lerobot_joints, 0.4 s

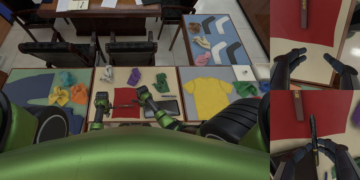R joints -31 -5 81 11 -98 28, 352 -55 839, 26 0 -97, 96 5 26, 11, tips 0 -14 145, 12 14 146, -12 14 146. L joints 1 -18 94 0 -110 -1, 272 225 853, 10 -1 -100, -100 0 -10, 45, tips 0 32 145, 12 -31 147, -12 -30 147. Torso joints 828. Base. Head 0 69. Camera 88 0 1808, 36 0 -93, 0 -100 0
{"right_j1.pos": -31.1, "right_j2.pos": -4.7, "right_j3.pos": 80.6, "right_j4.pos": 10.9, "right_j5.pos": -98.5, "right_j6.pos": 28.0, "right_grip.pos": 9, "right_thumb_x.pos": 0.0, "right_thumb_y.pos": -14.5, "right_thumb_z.pos": 144.9, "right_index_x.pos": 11.5, "right_index_y.pos": 13.8, "right_index_z.pos": 146.0, "right_middle_x.pos": -11.5, "right_middle_y.pos": 13.8, "right_middle_z.pos": 145.9, "left_j1.pos": 1.5, "left_j2.pos": -18.5, "left_j3.pos": 94.2, "left_j4.pos": -0.4, "left_j5.pos": -110.0, "left_j6.pos": -1.4, "left_grip.pos": 36, "left_thumb_x.pos": 0.0, "left_thumb_y.pos": 31.5, "left_thumb_z.pos": 145.2, "left_index_x.pos": 11.5, "left_index_y.pos": -30.6, "left_index_z.pos": 146.9, "left_middle_x.pos": -11.5, "left_middle_y.pos": -30.2, "left_middle_z.pos": 146.9, "t1.pos": 828.5, "forward.pos": 0.0, "left.pos": 0.0, "turn_left.pos": 0.0, "pan.pos": 0.0, "tilt.pos": 68.7}

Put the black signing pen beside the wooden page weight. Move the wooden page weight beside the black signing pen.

{"right_j1.pos": -44.8, "right_j2.pos": -4.4, "right_j3.pos": 79.5, "right_j4.pos": 13.2, "right_j5.pos": -89.7, "right_j6.pos": 41.6, "right_grip.pos": 0, "right_thumb_x.pos": 0.0, "right_thumb_y.pos": -5.8, "right_thumb_z.pos": 141.7, "right_index_x.pos": 11.5, "right_index_y.pos": 5.6, "right_index_z.pos": 142.6, "right_middle_x.pos": -11.5, "right_middle_y.pos": 5.5, "right_middle_z.pos": 142.6, "left_j1.pos": 10.7, "left_j2.pos": -21.2, "left_j3.pos": 96.1, "left_j4.pos": -6.4, "left_j5.pos": -109.2, "left_j6.pos": -10.7, "left_grip.pos": 36, "left_thumb_x.pos": 0.0, "left_thumb_y.pos": 31.6, "left_thumb_z.pos": 145.2, "left_index_x.pos": 11.5, "left_index_y.pos": -30.7, "left_index_z.pos": 146.8, "left_middle_x.pos": -11.5, "left_middle_y.pos": -30.9, "left_middle_z.pos": 146.8, "t1.pos": 828.5, "forward.pos": 0.0, "left.pos": 0.0, "turn_left.pos": 0.0, "pan.pos": 0.0, "tilt.pos": 68.7}
